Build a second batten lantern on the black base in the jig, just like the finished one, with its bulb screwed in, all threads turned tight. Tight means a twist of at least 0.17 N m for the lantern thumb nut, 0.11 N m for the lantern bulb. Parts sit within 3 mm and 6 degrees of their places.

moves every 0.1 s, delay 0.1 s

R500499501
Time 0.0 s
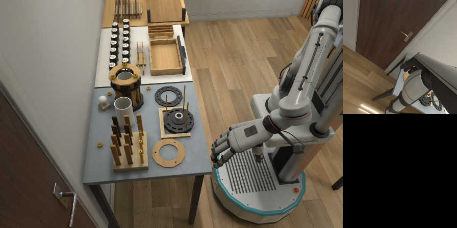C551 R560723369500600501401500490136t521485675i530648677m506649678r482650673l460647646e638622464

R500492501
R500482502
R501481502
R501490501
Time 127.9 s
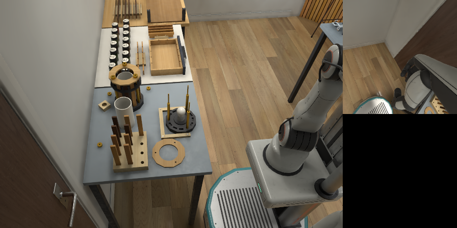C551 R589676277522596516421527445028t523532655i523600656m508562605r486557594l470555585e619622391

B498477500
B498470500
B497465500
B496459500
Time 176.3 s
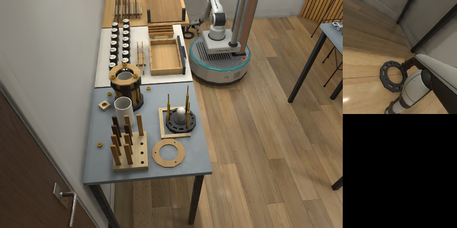C551 R566978962498600502416497553136t521484675i534649677m509648677r486557594l470556584e602825895

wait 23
R500501499t500510501i500492501m500494500
R499504499499500499500t500516501i500487501m500489500
R499505498t500516501i500486500m500487500
R498504498499500499500t500513501i500488500m500487501
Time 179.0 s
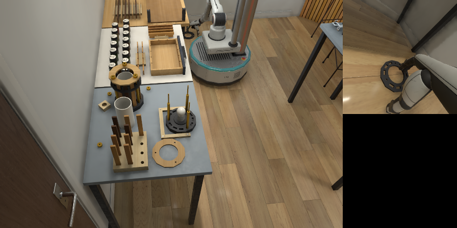C551 R566979962499600501415498553122t522496676i534638678m509640677r486557594l470556584e602825895

R498504498t500513500i500488500m500487500
R498505498500501499500t500513500i500486500m500488500
R499505497500501499500t500511500i500488500m500488500
R499504497499500499500t500511500i500488500m500488500
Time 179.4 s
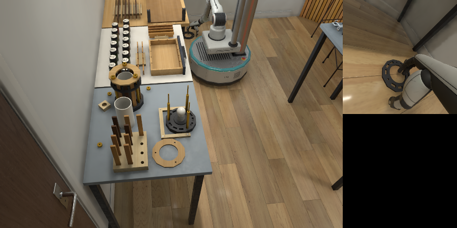C551 R565981961500600500416500554090t522512677i534622678m509625678r486557594l470556584e601827895

R499502499t500510500i500487500m500488500
Rt500509500i500488500m500488500
Rt500509500i500488500m500488500
Rt500509500i500495500m500489500
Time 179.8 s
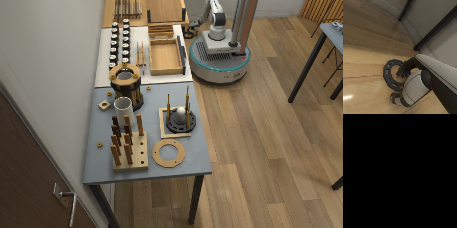C551 R565982960501600499416501554063t522524677i534607678m509609678r486557594l470556584e600828896

Rt500508500i500495500m500495500
Rt500502500m500496500
Rt500498500i499500500m500500501
Rt500506499i500497499m500496499r500500499l500500499
R500500500t500503500i500498500m500498500r500501500l500500501
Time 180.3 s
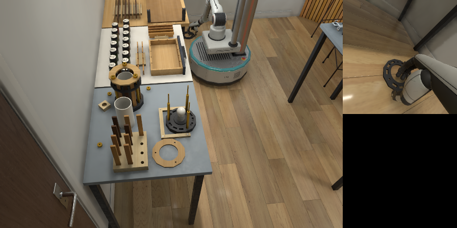C551 R565982960501600499416501554049t522530677i534600678m509601678r486557594l470556584e600828896

R500505500499500501500t500504499i500498500m500497499r500500499l501500500
R499511501498500502500t501513497i499494499m500493498r500500497l500500498
R500511501t500502500i500499500m500499500r500499500l501500500
R500507500t500510498i500496499m500496499r500500498l500500498
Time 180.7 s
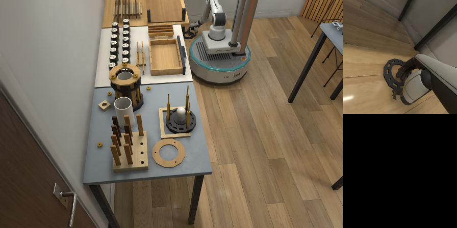C551 R565985960499600497416501554039t522537676i533598678m509597677r486557593l470556584e601831896

R500504500500501500500t499493502i501503501m500504502r500500502l500500502
R499504500l500500501
R500503500500500500500t499492502
Rt499492502m500504502
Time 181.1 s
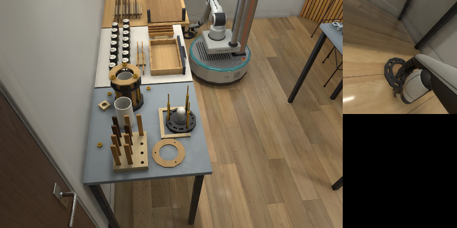C551 R565987961499600497416501555034t522540675i534596677m509595677r486557593l470555584e601833896

Rt499491502i500503501m500505502
Rt498491502
Rt498494501i500498500m500500501
Rt499497501i500495500m500496501
Ri500494500
Rt499498500i500495500m500495500
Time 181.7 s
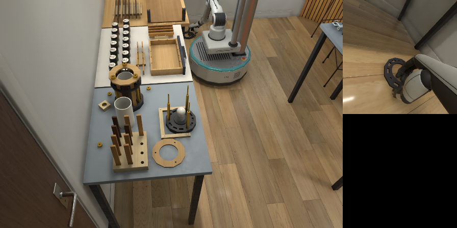C551 R564987961498600497416501555037t522538676i534596678m509595678r486557594l470555584e601833896

Ri500494500m500494500
Ri500494500
Ri500494500
Ri500494499m500494499
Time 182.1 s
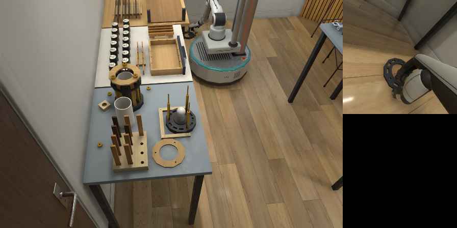C551 R564986961498600497416500554034t522536676i534589678m509593678r486557594l470555584e601833896

Ri500497499m500494499
Ri500500499m500494499
Rm500499500
Rt500505499i499496499m499497499r500500499l500500499
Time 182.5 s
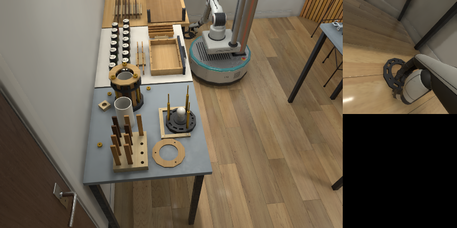C551 R564987961498600497416500555030t522537676i534586678m509590678r486557594l470555584e601833896

Rt500506499r500501497l500501497
Rr500500496
Rr500500496l501501497
Rr500501497l501500498
hold
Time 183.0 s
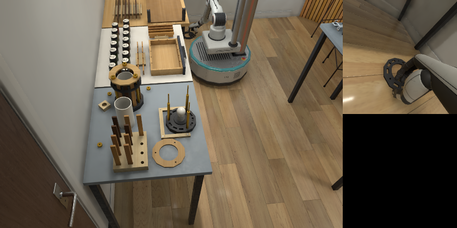C551 R565987961498600497416500554029t522538676i534585678m509590678r486557589l470557581e601833896

hold
R501502497
R501499497
R501496498
R500492500
R500490500i500497499m500497499r500500499l500500499
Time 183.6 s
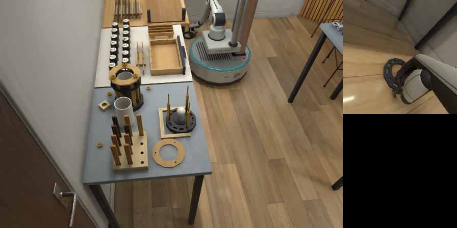C551 R565986960499600497416501554027t522538676i533585678m509588677r486558588l470556580e601832896

R500490499t500503500i500498500
R500490500t500503500i500498500m500498500r500500498l500501498
R500490501t499501501i500499501m500498501r500499506l500499505
Rt499502501i500498501m500498501
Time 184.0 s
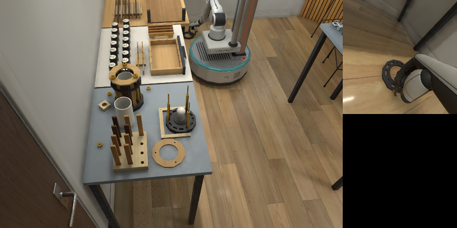C551 R565982961499600497416501555018t522544675i533581677m509586677r486558587l470557579e601828896

Rt499502501i500498501m500497501
Rt500504500i500496500m500496500
Rt500505500i500495500m500495500
Rt500505500i500495500m500495500
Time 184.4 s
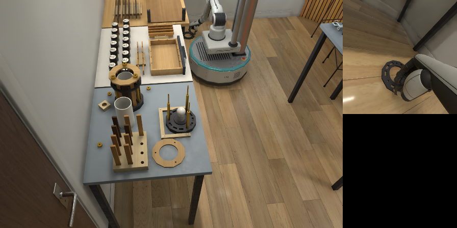C551 R565981961499600496416501555013t521546676i533579678m508582678r486557593l469555584e601827896

Ri500496500m500495500
Rt500504500m500495500
Rt500504500m500496500
Rt500500501i501506502m500496499
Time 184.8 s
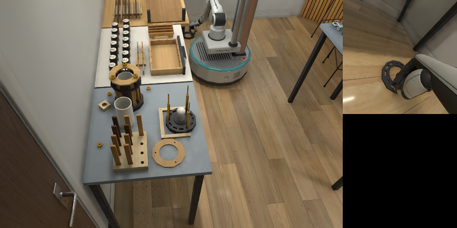C551 R565981961499600496416501554002t522551676i533573678m508576678r486557593l469555584e601827896

Rt499481504i501527505m499487485
Rt499460504i498546505m499480459
Rt501448501i491554500m499488439
Rt501453496i488547494m501500447
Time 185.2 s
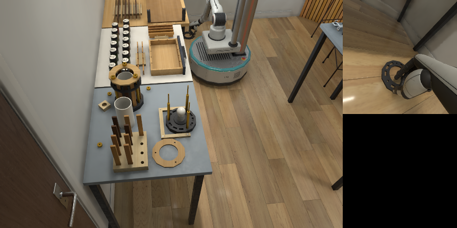C551 R565981961499600496416501554023t521535680i534599683m507560660r486557593l469555584e601828896

Rt501470495i491529493m502505473
Rt500483496i495515495
Ri498506498m501503496
hold
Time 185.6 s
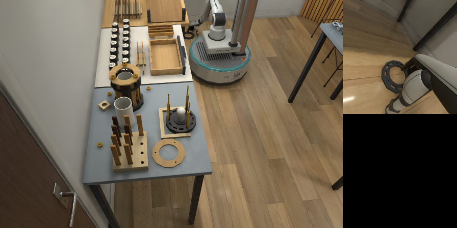C551 R565981961499600497416501554092t522488676i523643678m509559609r486557593l469555584e601827896

Rt500501500i499500500
R501502500t500507501i500492501
R501505499501500500500t500512501i500488501
R501507499502500500500t499515501i500489500
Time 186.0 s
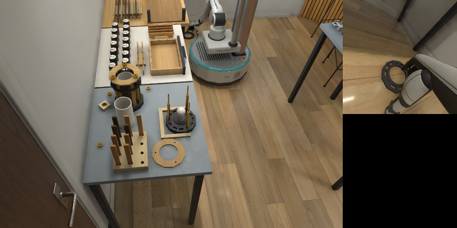C551 R565981961499600497416501554094t522487676i521643678m509562605r486557593l469555584e601828896

R501508499502500500500t500513500i500489500
R502508499502500500500t500512500i500488500
R502507498502500500500t500512500i500488500
R501506499502500501500t500512500i500489500
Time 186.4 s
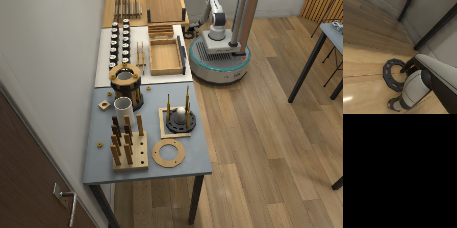C551 R566985960499600499416500554069t522505677i521627678m509562605r486557593l469555584e601831896

R501507499502500501500t500511500i500488497
R501506499t500509498i500488491
R501506498501500500500t499511495i501488483
Rt499512490i502490482
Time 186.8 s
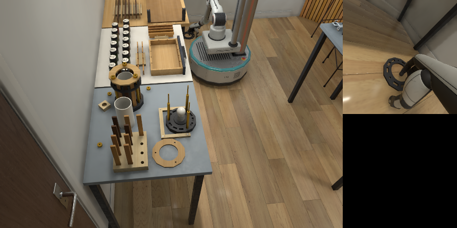C551 R566986960499600501416499554052t522513676i522611675m509562605r486557593l469555584e602832896

R499504500t500514487i501497491
Ri501498495
Rt501506489i500499498
Rt501507491i499502511l501500500
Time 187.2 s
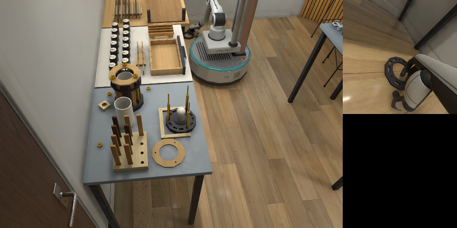C551 R566988960498600501416498554033t522527663i523602659m509562605r486557593l469555584e602833896

Rt501503495i498512520
Rt500502497i500499499
Rt499499504i501494492
Rt500504503i502487488m500500496r500500496l500501497
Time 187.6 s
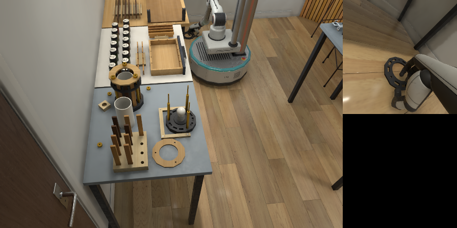C551 R566988960498600501416497554031t523532655i522608672m509562605r486557593l470555584e602833896

Rt500509501i501490495m500499495l501500496
Rt501509497m500500495r500500496l501501496
R500502500i501496498m500500495r500500496l501501496
R500506500t500493498i499508498m500500503r500500503l500500503
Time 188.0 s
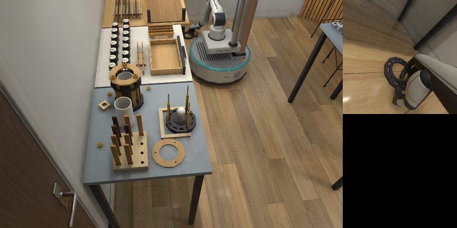C551 R566988960498600501416497554016t523540657i524592659m509562600r486557590l470556581e602833896

R500509500t500491499m500500506r500500503l500498504
R500508500l500499505
R500506499r499500503
R500504500
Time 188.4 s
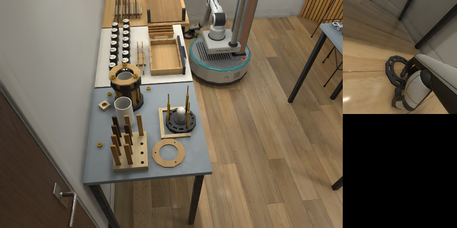C551 R566992960498600501416498554026t523533655i523600657m509562604r486557592l470555584e602837896

R500503500
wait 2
Rt500506501i500497500
Rt501508500i501495500
hold
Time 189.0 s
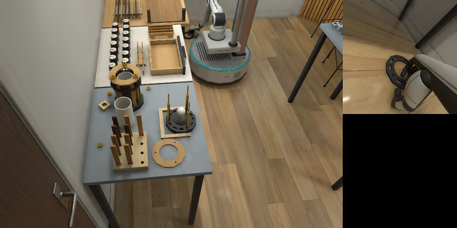C551 R566992960498600501416498554027t523532654i523600656m509562605r486557594l470555585e602837896

Ri501495500
Ri500495500
hold
Rt500502500i500495500
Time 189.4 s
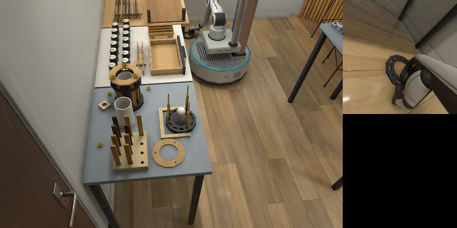C551 R566992960498600501416498554018t524539654i524595656m509562605r486557594l470555585e602838896

Ri500495500
Rt500498500
Rt500502499i500497498m500500499r500500499l500500499
Rt500507498i501493497m500500496r500500496l501500496
Rt501512496i502490495m500500495
Rm500500495r500500496l501501496
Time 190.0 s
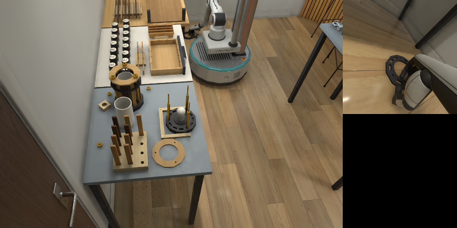C551 R566993960498600502416497554015t524540654i525590656m509562604r486557593l470556583e602838896

Rt502512496i502489496m500500496r500500496l501501496
Rm500500496r500501496
Rm500500496r500501496l501501497
Rm500500496r500501496l500501497
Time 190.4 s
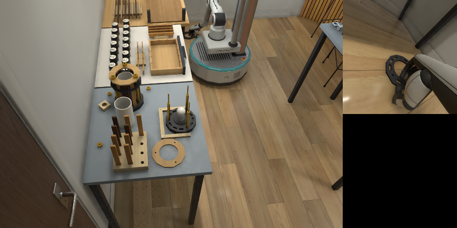C551 R566993960498600501416498554014t524541654i525589656m509562598r486557587l470557578e602838896

Rm500500496r500501496l500501497
R500499499m500500496r500501496l500501497
R500496499
R500493500m500501497r499502498l500501498
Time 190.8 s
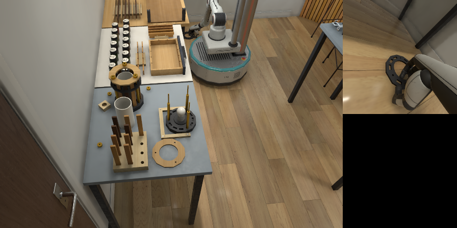C551 R566992960498600501416498554014t524541654i525589656m509562592r486558582l470558575e602837896

R499491500
R499490500
R500489500t501512496m500501499r500502499
R500489500
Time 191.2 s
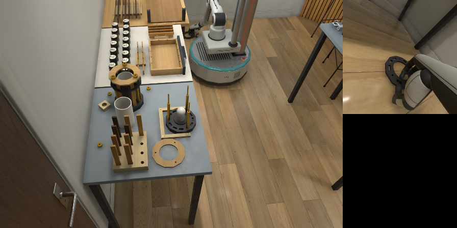C551 R566989960498600502416498554014t524541654i525589657m509563590r486559580l469559573e602834896

R500490500
R500494500
hold
hold
